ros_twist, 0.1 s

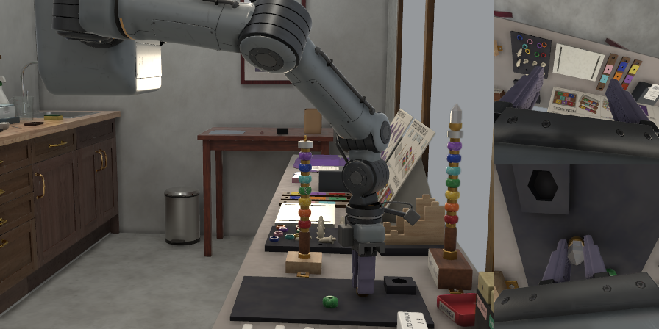R 524 -162 831, 0 0 -100, 22 -98 0, 23. L 295 445 1233, 0 0 -100, 0 100 0, 94. Base. Camera 409 -1334 1242, -9 98 -15, 100 9 0

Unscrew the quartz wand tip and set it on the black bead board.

right_twist: {linear: {x: 0.000, y: 0.000, z: 0.000}, angular: {x: 0.00, y: 0.00, z: 0.00}}
right_gripper: {position: 0.042}
left_twist: {linear: {x: 0.000, y: 0.000, z: 0.000}, angular: {x: 0.00, y: 0.00, z: 0.00}}
left_gripper: {position: 0.094}
cmd_vel: {linear: {x: 0.000, y: 0.000}, angular: {z: 0.00}}
